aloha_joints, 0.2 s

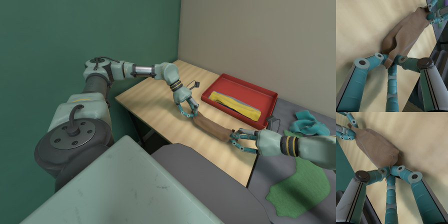R joints 72 45 -81 119 -103 55 -35, 434 -29 39, 4 73 -68, -4 -68 -73, 1, tips 0 -10 146, 6 0 147, -9 3 148. L joints 76 63 -85 110 -78 65 -76, 435 175 39, -2 -73 -69, -2 -69 73, 4, tips 0 11 144, 9 -4 143, -8 -4 142. Torso joints 250. Base. Camera 84 50 480, 49 41 -77, 64 -77 0
[1.329, 1.100, -1.484, 1.922, -1.354, 1.127, -1.333, 0.03, 0.000, 0.011, 0.144, 0.009, -0.004, 0.143, -0.008, -0.004, 0.142, 1.265, 0.794, -1.414, 2.071, -1.795, 0.968, -0.613, 0.01, 0.000, -0.010, 0.146, 0.006, 0.000, 0.147, -0.009, 0.003, 0.148, 0.250, 0.000, 0.000, 0.000]

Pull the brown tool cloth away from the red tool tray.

[1.348, 1.099, -1.487, 1.935, -1.375, 1.139, -1.312, 0.01, 0.000, -0.003, 0.135, -0.010, 0.006, 0.130, 0.010, 0.006, 0.130, 1.290, 0.786, -1.420, 2.077, -1.808, 0.997, -0.591, 0.17, 0.000, 0.011, 0.133, -0.022, -0.013, 0.124, 0.021, -0.012, 0.124, 0.250, 0.000, 0.000, 0.000]
